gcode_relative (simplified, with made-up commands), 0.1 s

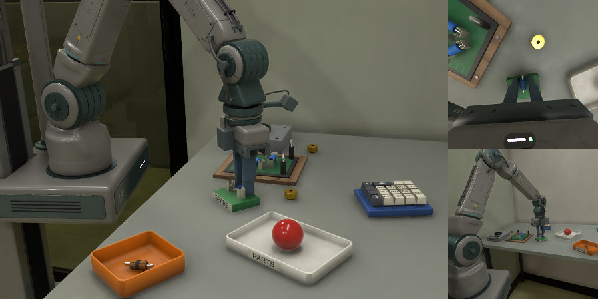R 463 -251 29, 1 0 -100, 47 -88 0, 22. Camera 511 -1092 396, -9 94 -33, 100 9 -3

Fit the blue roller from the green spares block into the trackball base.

G91 G1 X0.0 Y0.0 Z0.0 A0.0 B0.0 C0.5 S18.6
